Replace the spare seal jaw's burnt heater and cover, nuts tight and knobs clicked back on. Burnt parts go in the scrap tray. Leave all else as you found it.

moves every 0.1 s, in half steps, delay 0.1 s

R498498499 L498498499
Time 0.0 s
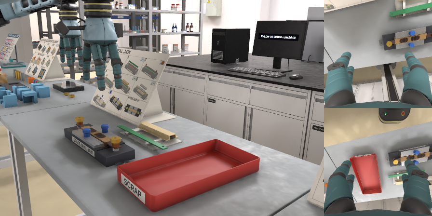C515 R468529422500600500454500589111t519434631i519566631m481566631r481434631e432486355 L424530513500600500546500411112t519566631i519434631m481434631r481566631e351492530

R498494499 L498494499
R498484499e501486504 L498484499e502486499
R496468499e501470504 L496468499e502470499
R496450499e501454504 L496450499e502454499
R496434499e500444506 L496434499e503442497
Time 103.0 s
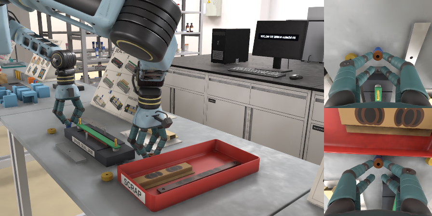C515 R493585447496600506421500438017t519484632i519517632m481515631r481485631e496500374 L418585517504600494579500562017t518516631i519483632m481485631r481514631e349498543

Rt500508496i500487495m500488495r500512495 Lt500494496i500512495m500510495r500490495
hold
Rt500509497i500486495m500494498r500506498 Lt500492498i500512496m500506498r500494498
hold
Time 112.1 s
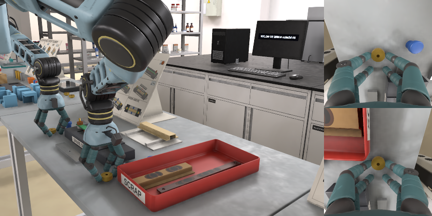C515 R465590426500600500421500439024t519480631i519521631m481516630r481484630e492501363 L407589502500600500579500561029t518523631i519478631m481482631r481518631e350502541

Rt500512496i500482493m500486494r500514494 Lt500495500i500505500m500502500r500499500
R498496499t500512496i500481493m500489496r500510496 Lt500499500i500502500m500502500r500498500
R498484499500498500500m500495498 L498492499t500495498i500508497m500506498r500494498
R497470500501490498500 L498484499t500490496i500516494m500513495r500486495
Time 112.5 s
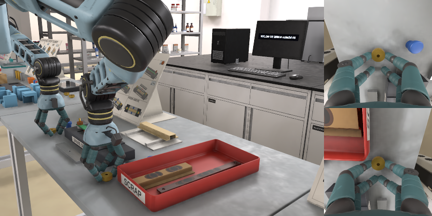C515 R465590426500600500421500439022t519481630i519520631m481506626r481493626e492501363 L407589502500600500579500561025t518521631i519480631m481485630r481515630e350502541

R496456502501462498500 L498470499500496500500t500489496i500518493m500515494r500485494
R492450504500430500500 L500456500500488500500t500488496i500518493r500488495
R491456508500392500500 L503446503500474500500
R490464512500366500500e516476521 L507442503500460500500i500518493r500493497
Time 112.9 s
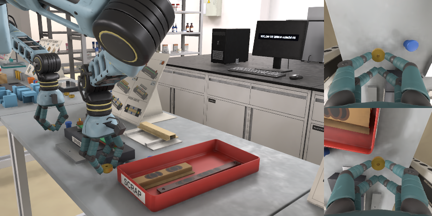C515 R465583427500600500442500419022t519481630i519520631m481506626r481493626e493498362 L407584502500600500576500565023t518520630i519481631m481494627r481506627e349500542

R493474512500348500500e518476525 L516444503500446500500e503484505
R497478510500340500500e518474525 L526450503500438500500e515490504
R502482510500338500500e515472523 L534460502500432500500e525496505
R508484509500338500500 L541470500500430500500
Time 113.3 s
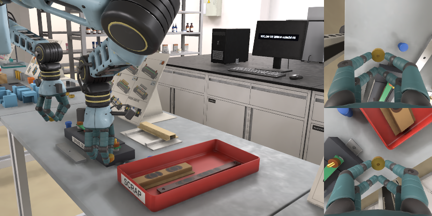C515 R464579429500600500508500400022t519481630i519520631m481506626r481493626e495495365 L410577503500600500557500582023t518520630i519481631m481494627r481506627e349498542

R514484509500338500500 L543478501500428500500
R517486511500336500500 L544484500500428500500
R521486515500336500500 L543488501500428500500
R523486519500336500500e513468528 L541488500500428500500
